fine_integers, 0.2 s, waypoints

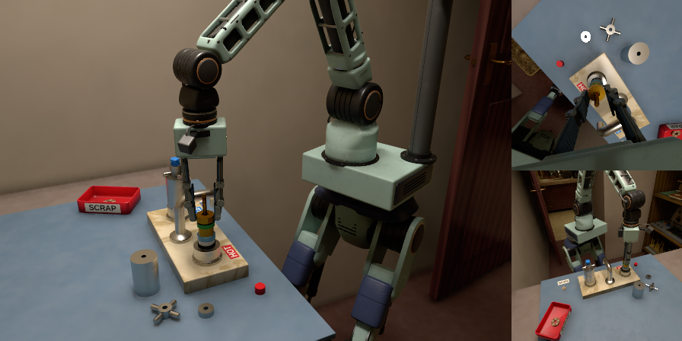R 490 -39 160, 0 0 -100, 76 -65 0, 36. Base. Camera 992 601 581, -66 -65 -39, -70 71 0
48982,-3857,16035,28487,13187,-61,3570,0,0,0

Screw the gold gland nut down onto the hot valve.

48980,-3874,15941,30868,6191,-114,2,4,-2,0
